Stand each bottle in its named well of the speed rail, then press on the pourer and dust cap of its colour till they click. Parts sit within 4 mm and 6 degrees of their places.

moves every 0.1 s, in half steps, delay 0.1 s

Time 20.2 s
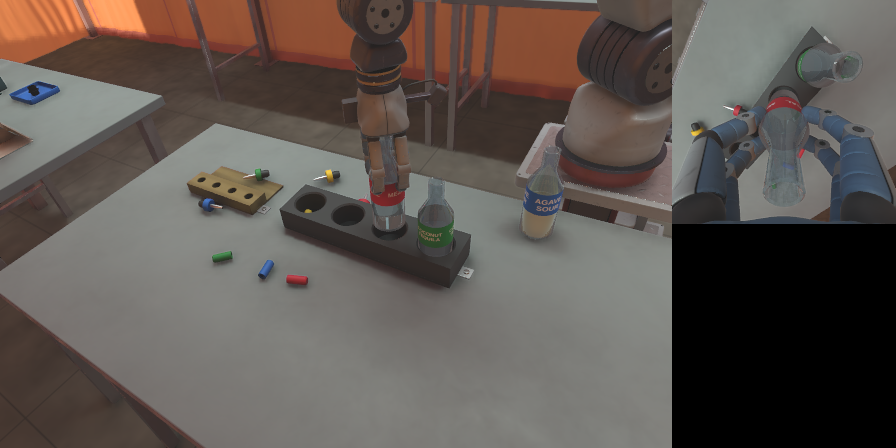C541 R506602398500600500512500401036t519474646i518527646m482525645r482475645e574479420

Ri501456477m501459479r501541479
Ri501456477m501459479r501541479
Ri501456477m502459479r502541479
R500500500i502456477m502459479r502541479
R500504500i502456477m502459479r502541479
R500512500i502456477m502459479r502541479
R500522500i502456477m502459479r502541479
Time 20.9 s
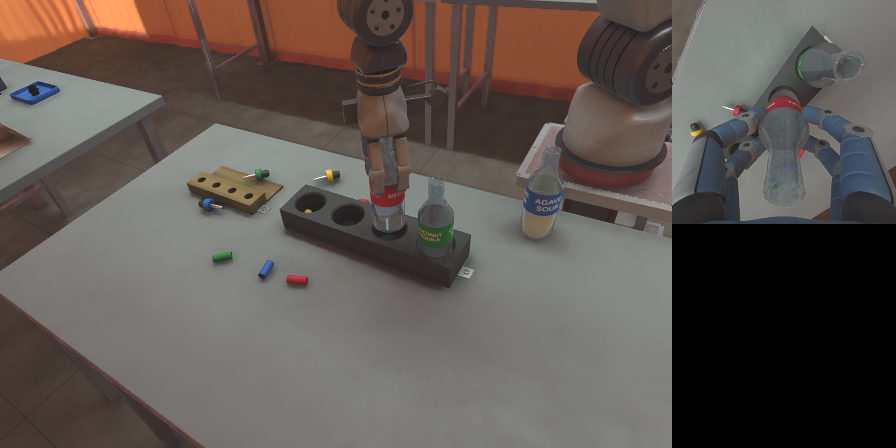C541 R506603398500600500512500401036t519474646i518527646m482525645r482475645e574479420

R500532500i502456477m502459479r502541479
R500538500i502456477m502459479r502541479
R500542500i502456477m502459479r502541479
R500536500i502456477m502459479r502541479
R500528500i502456477m502459479r502541479
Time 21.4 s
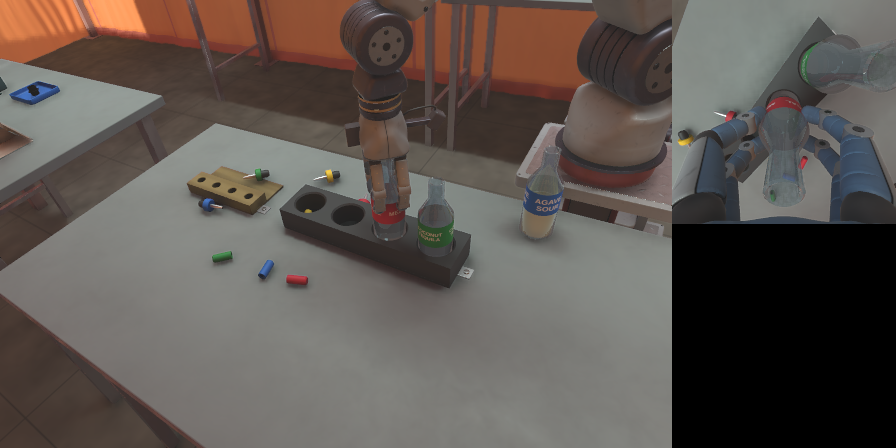C541 R505613398500600500512500401036t519474646i518527646m482525645r482475645e568482418

R500516500i502456477m502459479r502541479
R500508500i502456476m502459479r502541479
Ri502456476m502459479r502541479
Ri502456476m502459479r502541479
Ri502456477m502459479r502541479
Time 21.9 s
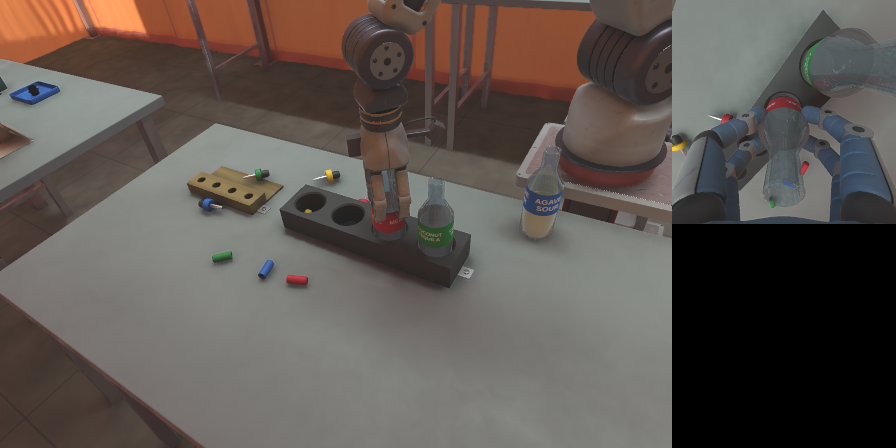C541 R505616398500600500512500401036t519474646i518527646m482525645r482475645e565483417

Ri502456476m502459479r502541479
R500500500t499524490i502465484m502467486r502532486
Rt500508498i501487497m501488497r501512497
Rt500499500i500500501m500500501r500500501
Ri500501500m500501500r500499500
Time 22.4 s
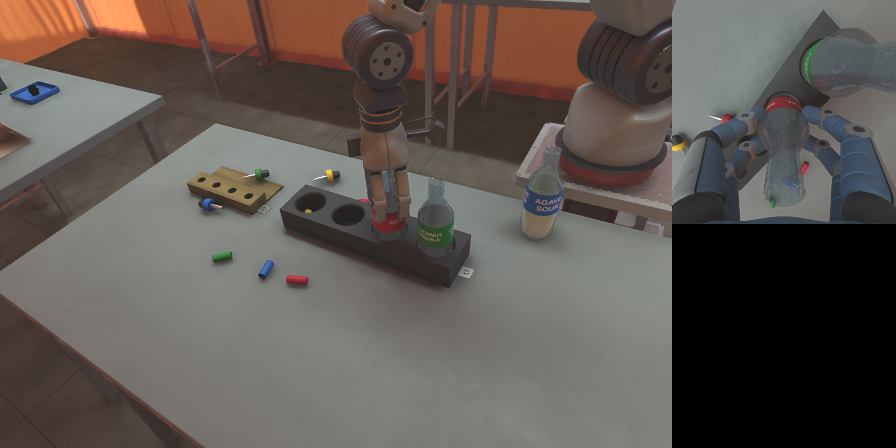C541 R505616398500600500512500401038t519473646i518527646m482526646r482474646e565483417

hold
R500502500502500499500t500500499i500500499m500500499r500500499
Rt500498500i500502500m500502500r500498500
Rt499493500i500506500m500507500r500492500
Rt499488500i500512500m500513500r500487500
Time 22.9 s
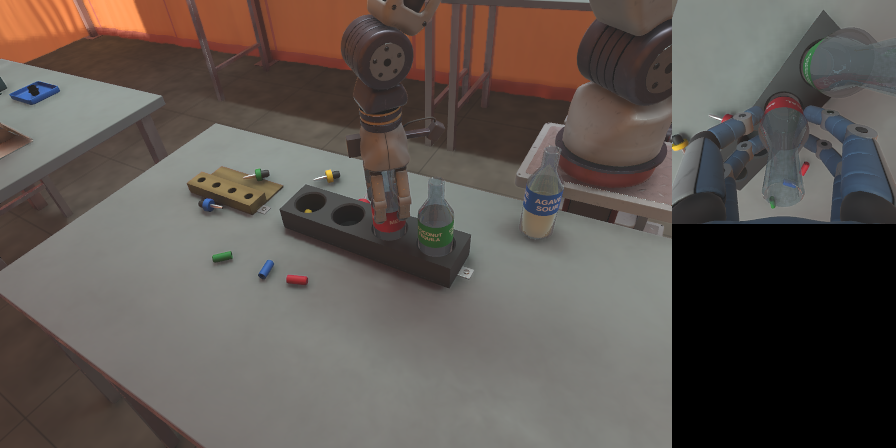C541 R505617398500600501512501401046t519469646i518531646m482530646r482471646e565483416

Rt499490500i500510500m500511500
Rt500495501i500505501m500506501r500494501
hold
hold
hold
R500486500
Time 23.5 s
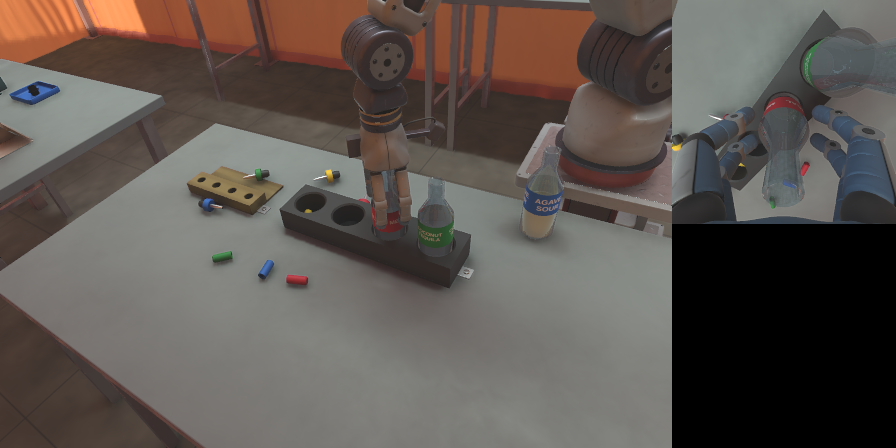C541 R505617398500600501512501401063t519460647i518540647m482540647r482460647e565483416

R500466500
R500440500
R498420501
R495410510
R492416524498498501500t500502500i500498500m500498500r500502500
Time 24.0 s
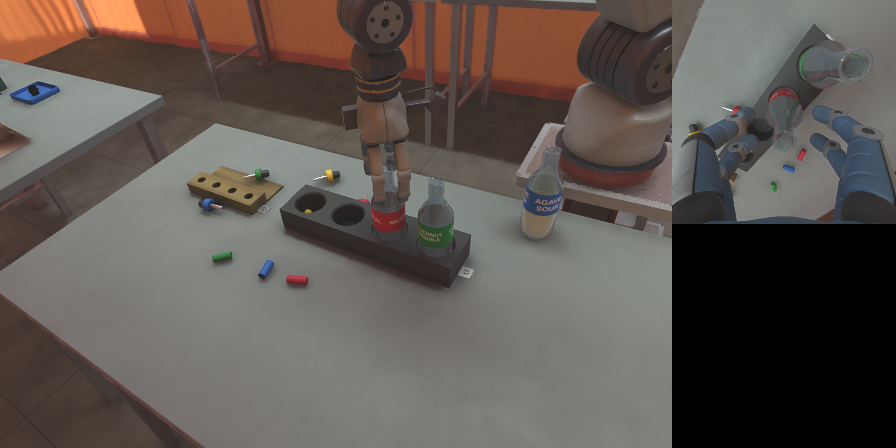C541 R505603398500600501512501401063t519460647i518540647m482539647r482460647e573480419

R485444546t500505500i500495500m500495500r500505500
R478476566499496503500t500509500i500491500m500491500r500509500
R473512581500496504500t500511500i500489500m500489500r500511500
R472536590500494506500t500511500i500488500m500488500r500512500
R472558590500494506500t500504499i500495499m500494499r500505499
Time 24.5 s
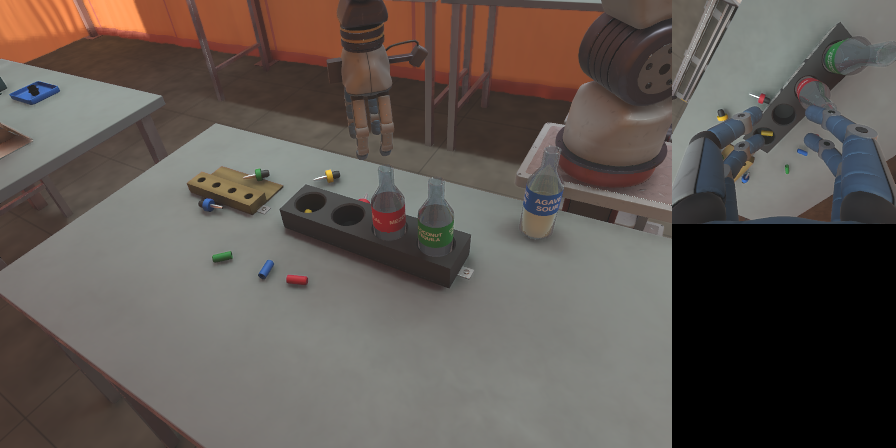C541 R500595414497600499515499401044t519471647i518530647m482530647r482470647e579478425

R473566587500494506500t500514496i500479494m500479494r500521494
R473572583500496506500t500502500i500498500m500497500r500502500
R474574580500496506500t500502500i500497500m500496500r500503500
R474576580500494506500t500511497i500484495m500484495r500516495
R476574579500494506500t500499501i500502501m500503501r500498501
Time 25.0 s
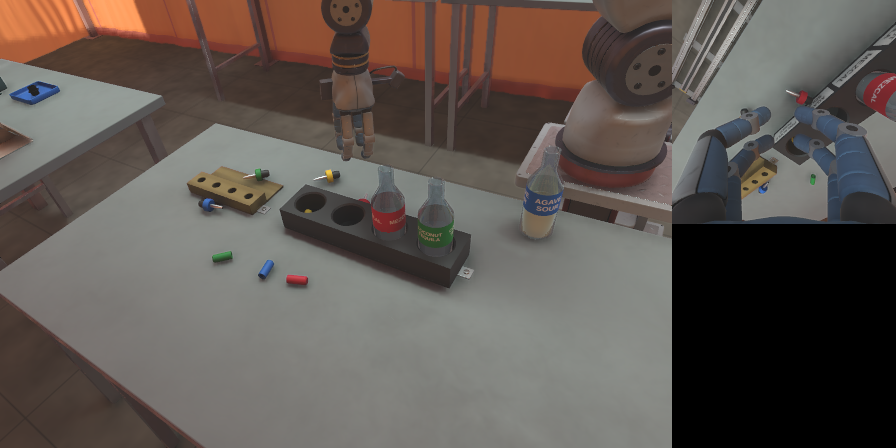C541 R491615439492600498521499402020t519481645i518517645m482516645r482483645e561484434

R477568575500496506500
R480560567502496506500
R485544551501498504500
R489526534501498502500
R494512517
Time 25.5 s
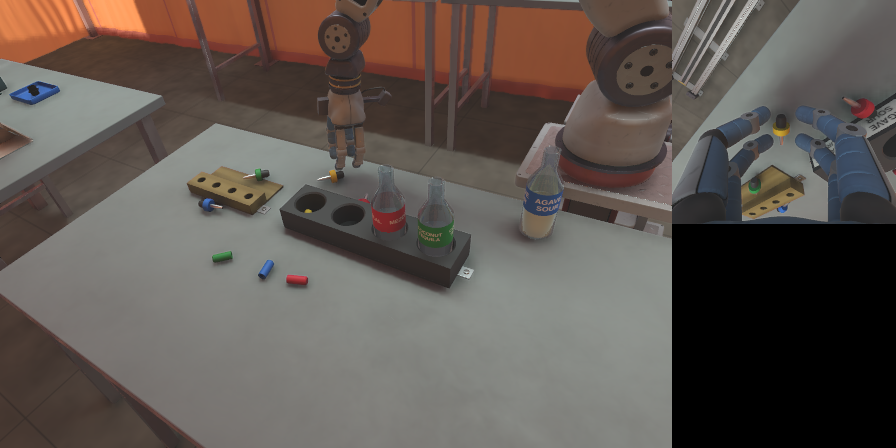C541 R487628454488599497524500403027t519478647i518521647m482521647r482479646e550491442

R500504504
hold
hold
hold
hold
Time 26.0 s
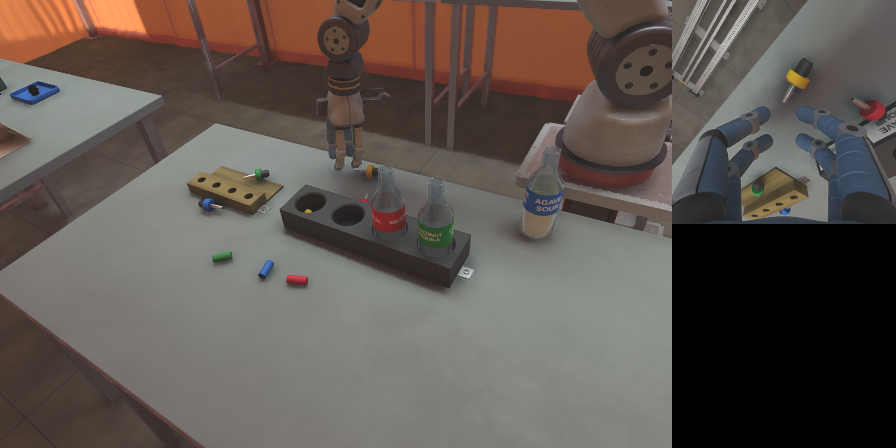C541 R486629455488599497524500403028t519478647i518521647m482522647r482478646e549492444

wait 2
R504494499500504500500
R512486498500510500500
R522478496500518500500
R532474494499524498500
R541474491499528498500
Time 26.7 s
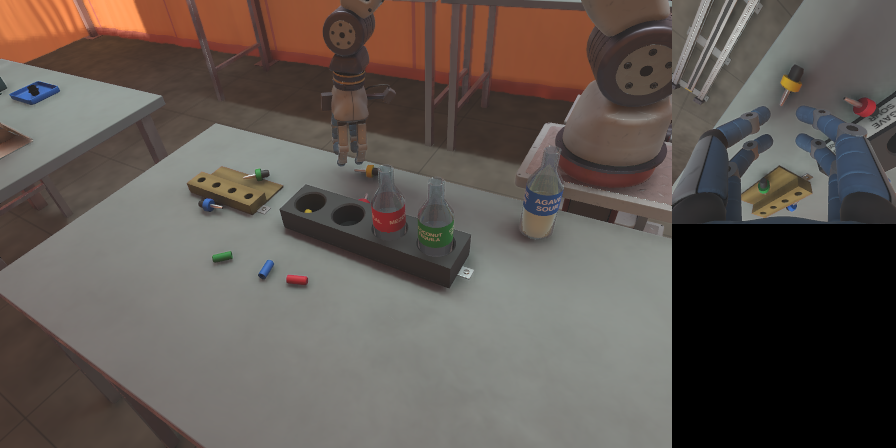C541 R491625454488599499512500401028t519478647i518521647m482522647r482478646e554488442

R550480490499532498500
R552496489499532498500
R552510489499532498500
R545522489501530497500
R538526492501528497500
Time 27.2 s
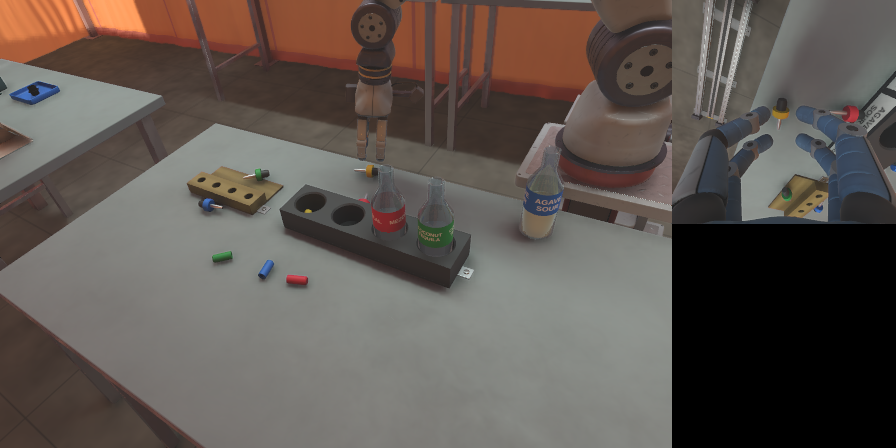C541 R503624452489599501486500401028t519478647i518521647m482522647r482478646e561485440

R526526495499520498500
R516516498499512498500
R508508499499506498500
R502502499500502500500
hold
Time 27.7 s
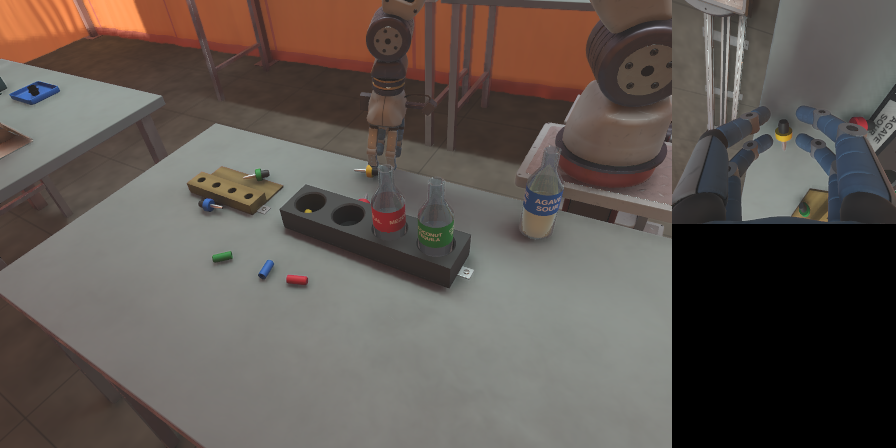C541 R508629451491600503473500404028t519478647i518521647m482522647r482478646e560485440

hold
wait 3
R499514503
R499528503
R498536501
R498538501
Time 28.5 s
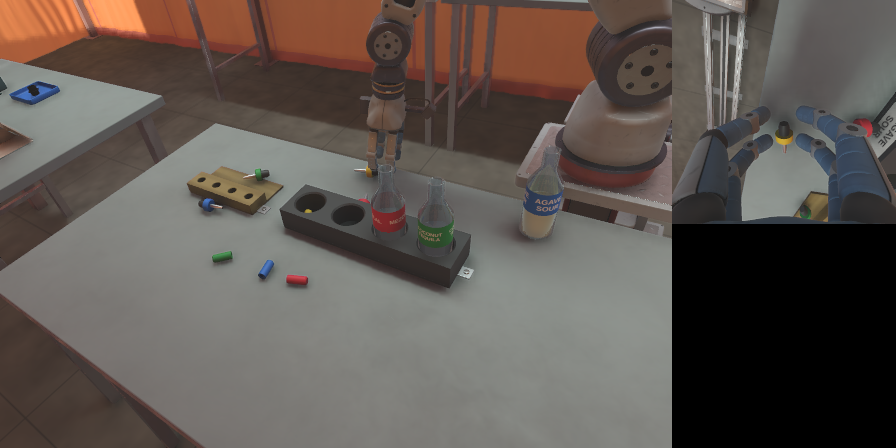C541 R508633451491600503473500404028t519478647i518521647m482522647r482478646e555488441

R498530501
R498516501
hold
hold
Rt500502500i500498500m500498500r500501500
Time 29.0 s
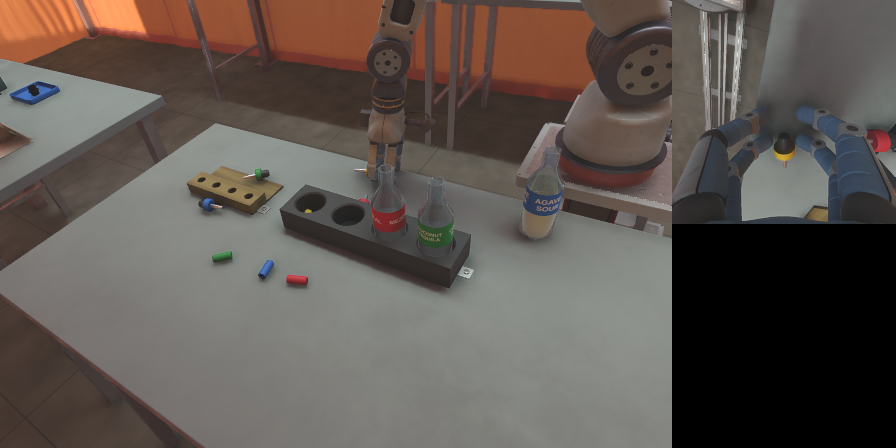C541 R507638451491600503473500404028t519478647i518521647m482522647r482478646e551490442

Rt500505500i500495500m500495500r500505500
hold
Rt500505500i500495500m500495500r500505500
Rt500505500i500495500m500495500r500505500
Rt500505500i500495500m500495500r500505500
Rt500505500i500495500m500495500r500505500
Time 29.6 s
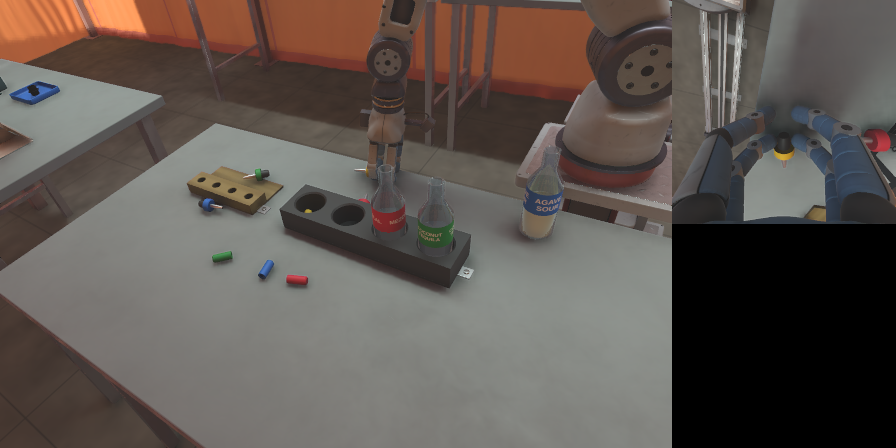C541 R507638451491600503473500404015t519484647i518515647m482516647r482484647e551490442

Rt500505500i500495500m500500499r500500499
Rt500505500i500495500m500500499r500500499
Rt500505500i500495500
Rt500505500i500495500
Rt500501499i500497499m500497499r500503499
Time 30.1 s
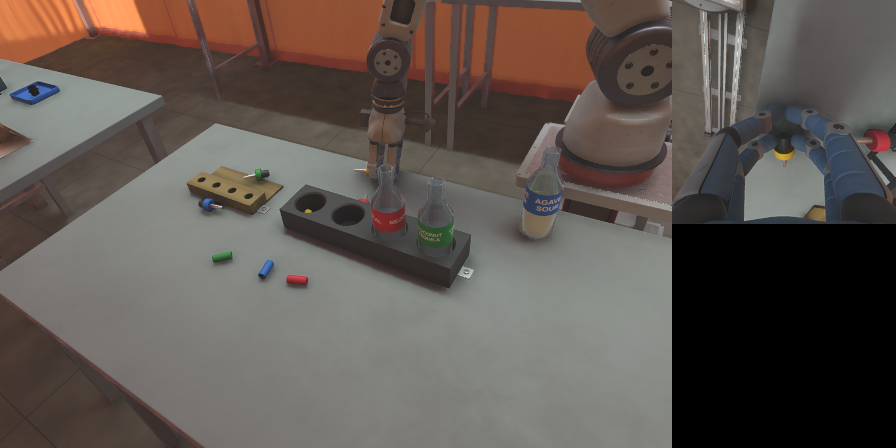C541 R507638451491600503473500404000t519492647i518508647m482515647r482484647e551490441

Rt500505497i500492496m500490497r500510497
R500492500
R503482501t500504498i500495497m500493498r500507498
R503470501t500501499i500498498m500496498r500504498
R504464499
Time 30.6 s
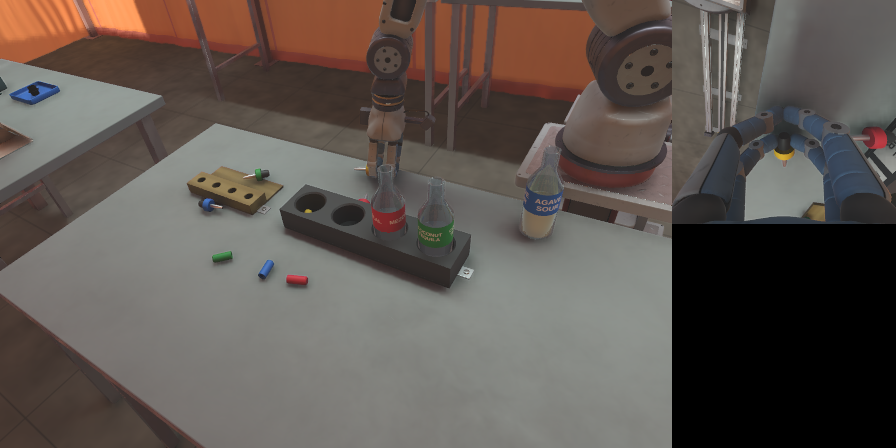C541 R507635451491600503473500404000t519494646i518506646m482514646r482485646e555488441

R502468499
R502478499i500497499
R502488499
hold
R500500500
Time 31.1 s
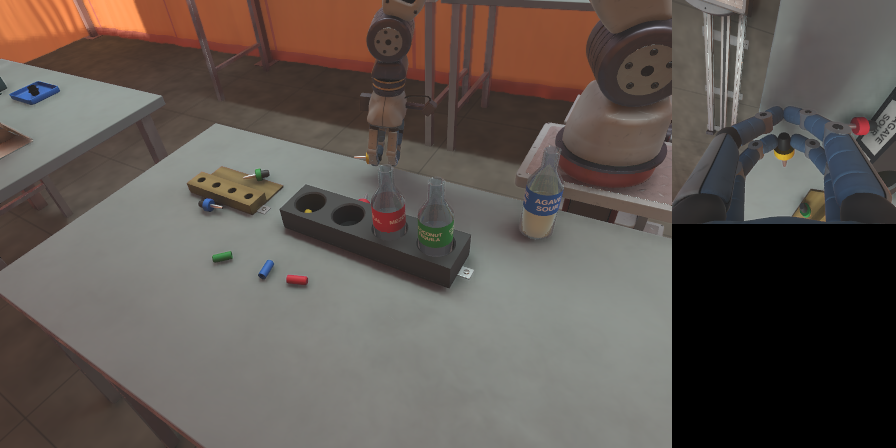C541 R508629451491600503473500404000t519493646i518507646m482514646r482485646e560485440

hold
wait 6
R497496497500498496500
R493492494504494492500
R488486490506488487500
R482482485508484482500
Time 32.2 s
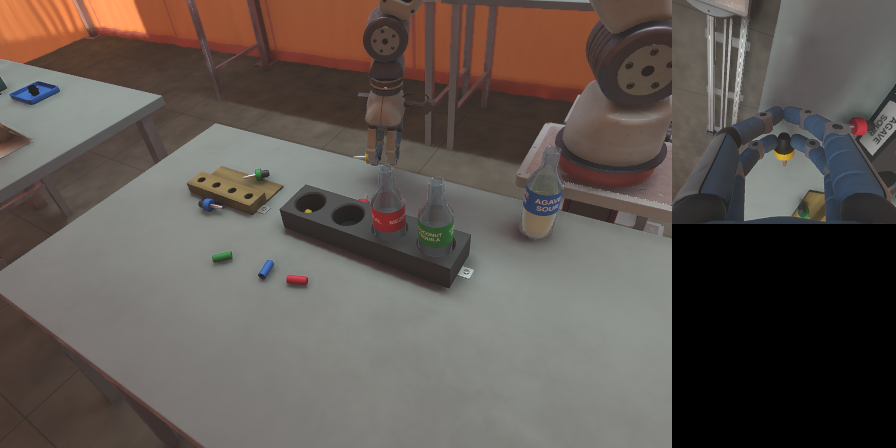C541 R507628451493600504475502403000t519493646i518507646m482514646r482485646e559485439

R477476485511480477500
R477474483514478475500
R477474483514478475500
R476474481514478474500
R474474482514478474500
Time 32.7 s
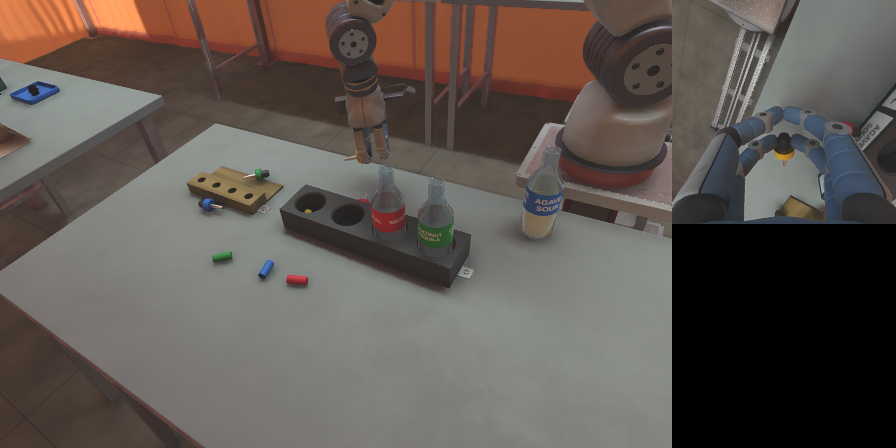C541 R502622447512598515494516401000t519493646i518507646m482514646r482485646e554488433

R473476480512476476500
R473478480512476476500
R473478478514478474500
R472480476514478474500
R472482476514478475500
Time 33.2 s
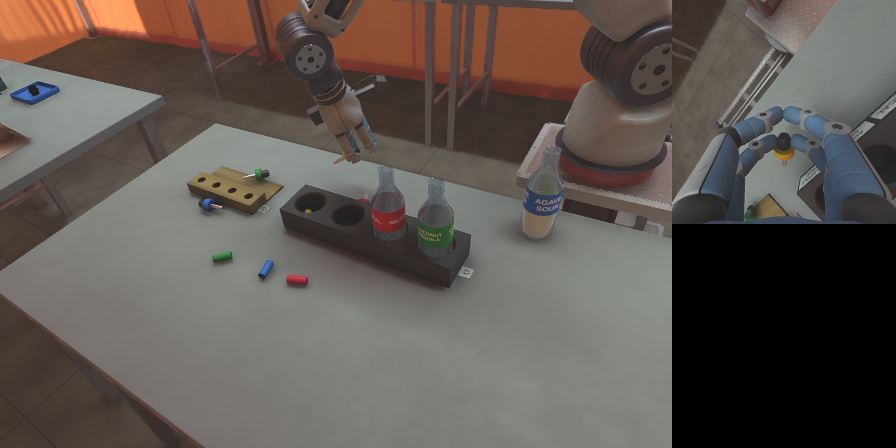C541 R496615442529590531520526405000t519493646i518507646m482514646r482485646e545493426

R473484478512478476500
R470486477512478474500
R470488477514478474500
R471490474514478475500
R470490477514476475500
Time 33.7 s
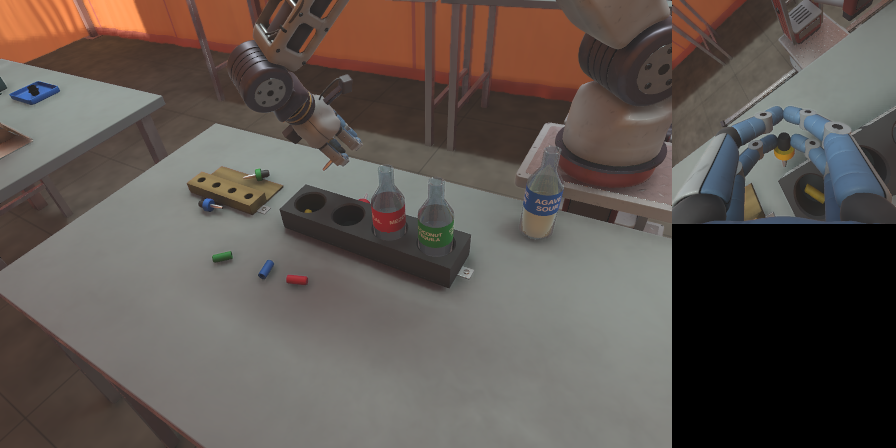C541 R489610436541577548545529415000t519493646i518507646m482514646r482485646e535503418

R469494475514476474500
R469498475514478474500
R469498475512478476500
R469502475512478476500
R471506474512478476500
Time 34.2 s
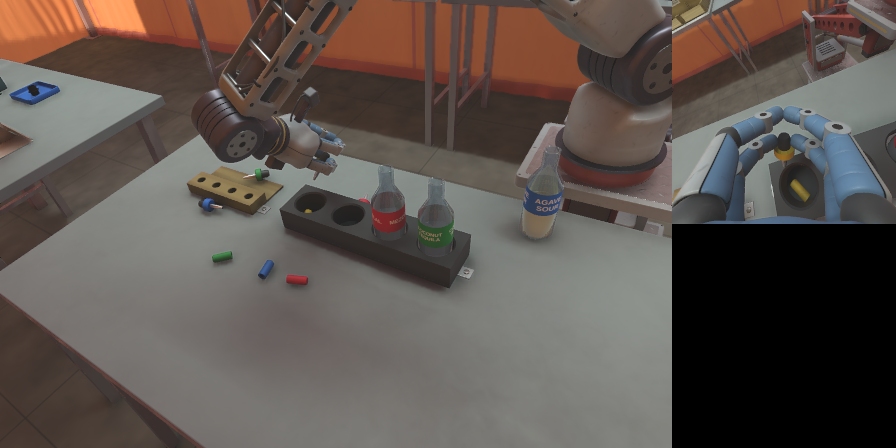C541 R480608430545558568569525433000t519493646i518507646m482514646r482485646e524517406

R472514476511480479500
R476518481511484483500
R480520486507490489500
R488516492504494492500
R495510498
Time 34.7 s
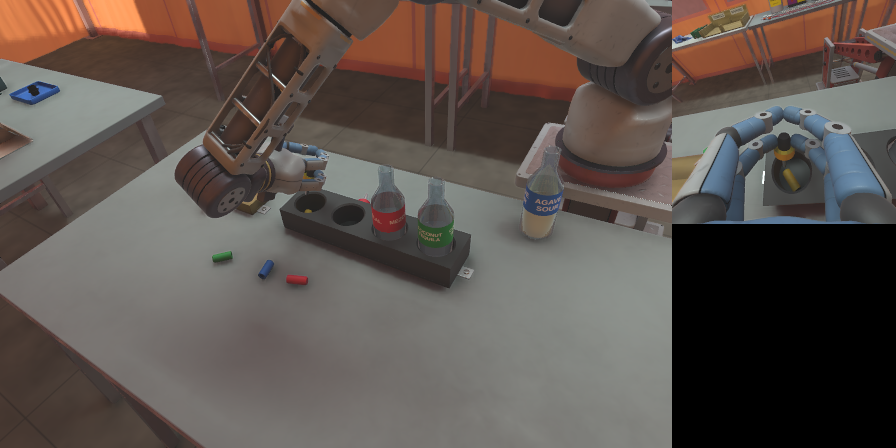C541 R474611425543546578581519445000t519493646i518507646m482514646r482485646e519527400

hold
hold
hold
hold
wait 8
R501512497501498491500
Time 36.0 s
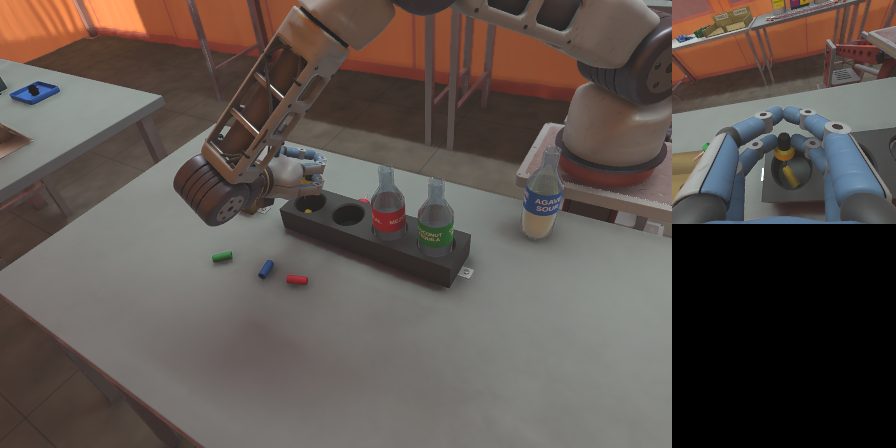C541 R473612425543544579582518446000t519493646i518507646m482514646r482485646e518529400

R500524496504498483500
R500534494507498478500
R498534494507498478500
R496532495506498483500
R495526498505498490500
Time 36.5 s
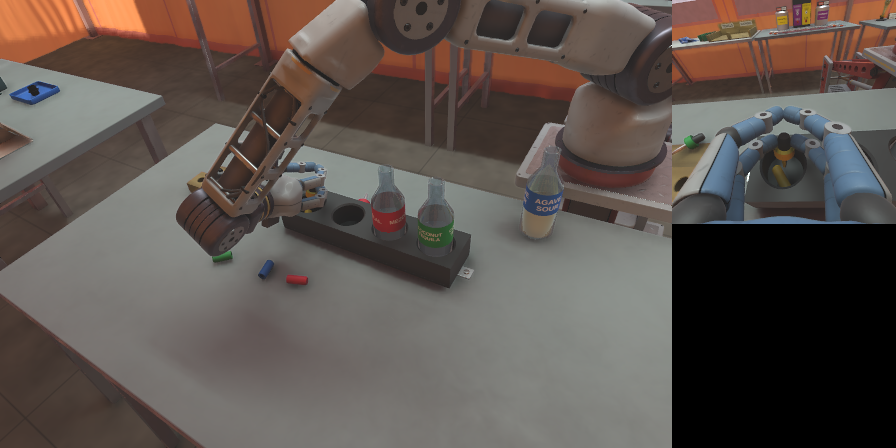C541 R473619423548534581585507447000t519493646i518507646m482514646r482485646e514539397

R496518500503500501500
R496512501500502511500
R497504503496502517500
R497500503496502517500
R498498501497502510500
